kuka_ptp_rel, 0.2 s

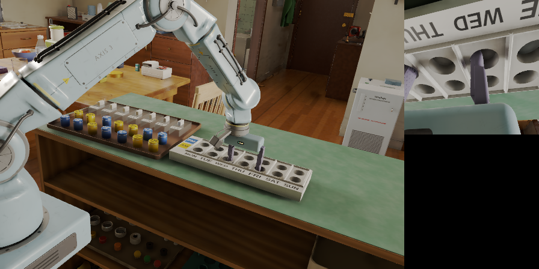R joints 26 49 -2 89 -10 49 -42, 572 -268 31, 0 0 -100, 1 100 0, 72. Torso joints 487. Base. Camera -247 -546 469, 83 39 -39, 45 -89 8

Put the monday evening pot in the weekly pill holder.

PTP_REL {A1 -0.03, A2 -0.43, A3 -0.03, A4 -0.05, A5 -0.18, A6 0.57, A7 -0.14}
